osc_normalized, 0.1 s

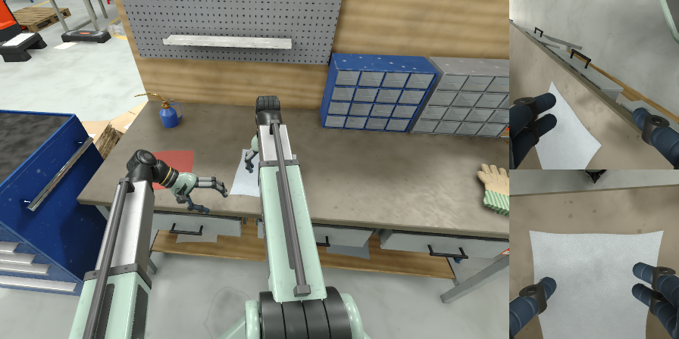R 468 -465 922, 0 1 -100, 71 70 1, 75, tips 0 -47 145, 12 46 146, -12 46 146. L 476 -257 901, -47 -56 -69, 22 68 -70, 76, tips 0 47 145, 12 -46 147, -12 -46 147. Camera 22 -52 1549, 53 -44 -72, -64 -77 0

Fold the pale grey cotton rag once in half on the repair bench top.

[0.000, 0.000, 0.000, 0.000, 0.000, 0.000, -0.21, 0.000, 0.000, 0.000, 0.000, 0.000, 0.000, 0.000, 0.000, 0.000, -0.013, -0.008, 0.002, -0.037, -0.019, -0.035, -0.21, 0.000, 0.000, 0.000, 0.000, 0.000, 0.000, 0.000, 0.000, 0.000]
